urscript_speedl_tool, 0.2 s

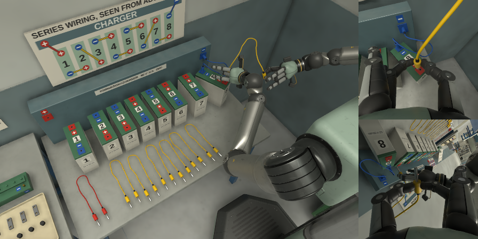R 418 876 860, -93 35 -12, -3 -40 -92, 9, tips 0 -16 128, 23 83 143, 0 11 130, -23 87 141. L 270 914 932, -25 53 81, 97 13 21, 9, tips 0 13 144, 23 -86 142, 0 -14 146, -23 -78 145. Base. Camera 1918, 2 82 57, 100 -2 0

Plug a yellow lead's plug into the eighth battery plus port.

speedl(in_tool([0.072, -0.097, 0.067, -0.06, -0.50, -0.61]), a=5) # right
rq_move(255) # right
set_thumb([0.000, 0.000, 0.000]) # right
set_index([0.000, 0.000, 0.000]) # right
set_middle([0.000, 0.000, 0.000]) # right
set_ring([0.000, 0.000, 0.000]) # right
speedl(in_tool([-0.033, 0.018, 0.078, 0.02, 0.06, -0.04]), a=5) # left
rq_move(255) # left
set_thumb([0.000, 0.000, 0.000]) # left
set_index([0.000, 0.000, 0.000]) # left
set_middle([0.000, 0.000, 0.000]) # left
set_ring([0.000, 0.000, 0.000]) # left
set_base([0.000, 0.000, 0.00])
